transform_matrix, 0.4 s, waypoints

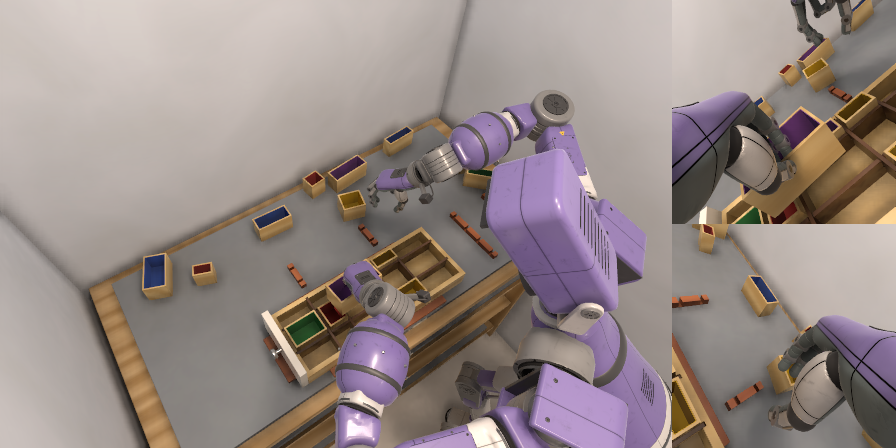R 495 -217 185, 0 0 -100, 100 0 0, 42, tips 12 23 124, 21 79 125, 4 80 125, -10 40 66. L 456 27 173, 10 -9 -99, -75 64 -14, 0, tips 17 -43 121, 21 -59 124, 4 -55 122, -10 -40 66. Base. Camera 298 485 1104, 26 -52 -81, -90 -44 0
right matrix: 0.004 1.000 -0.004 0.495 1.000 -0.004 -0.003 -0.217 -0.003 -0.004 -1.000 0.185; gripper: 0.042; thumb: 0.012 0.023 0.124; index: 0.021 0.079 0.125; middle: 0.004 0.080 0.125; ring: -0.010 0.040 0.066
left matrix: -0.650 -0.753 0.104 0.456 -0.760 0.644 -0.086 0.027 -0.002 -0.135 -0.991 0.173; gripper: 0.000; thumb: 0.017 -0.043 0.121; index: 0.021 -0.059 0.124; middle: 0.004 -0.055 0.122; ring: -0.010 -0.040 0.066
base: 0.000 0.000 0.000

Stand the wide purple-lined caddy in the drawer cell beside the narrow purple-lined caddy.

right matrix: 0.018 1.000 -0.008 0.495 1.000 -0.018 0.003 -0.217 0.003 -0.008 -1.000 0.185; index: 0.022 0.079 0.125; ring: -0.010 0.040 0.067
left matrix: -0.651 -0.751 0.110 0.437 -0.759 0.644 -0.099 0.003 0.004 -0.148 -0.989 0.143; thumb: 0.018 -0.057 0.115; index: 0.021 -0.051 0.121; middle: 0.005 -0.048 0.118
